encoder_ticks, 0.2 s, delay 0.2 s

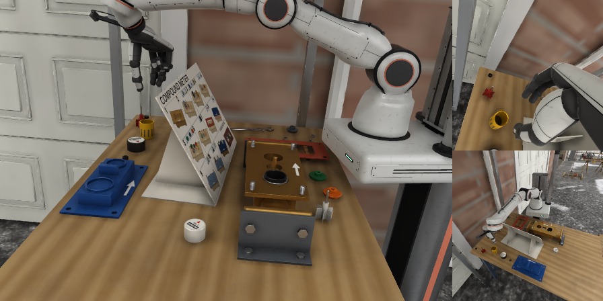R joints 12 61 35 -77 123 70, 728 -274 196, -1 0 -100, -57 -82 1, 60, tips 21 26 177, 34 107 178, 9 107 178, -14 57 94, -30 56 84. Torso joints 575. Base. Camera 647 993 516, -13 -91 -40, -99 12 6
2182,2746,2441,1173,3446,2842,60,21,26,177,34,107,178,9,107,178,-14,57,94,-30,56,84,575,0,0,2048

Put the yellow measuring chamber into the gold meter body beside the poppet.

2186,2787,2492,1245,3320,2963,60,21,26,177,34,107,178,9,106,178,-14,57,94,-30,56,85,575,0,0,2048
